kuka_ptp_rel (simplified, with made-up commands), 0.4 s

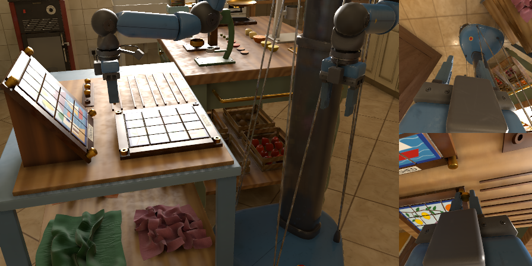R joints 16 14 86 0 -99 14, 504 -340 957, 0 -1 -100, -51 -86 1, 20. L joints 3 -41 139 0 -99 -3, 191 223 995, 0 0 -100, 0 -100 0, 56. Torso joints 842. Base. Camera 1085 626 1399, -62 -63 -46, -71 70 -1

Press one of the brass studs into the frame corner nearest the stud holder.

R: PTP_REL {A1 -1.93, A2 -0.89, A3 0.00, A4 0.08, A5 0.77, A6 2.45}
R: GRIP(0.2)
L: PTP_REL {A1 0.36, A2 -0.05, A3 0.00, A4 0.03, A5 0.07, A6 -0.35}
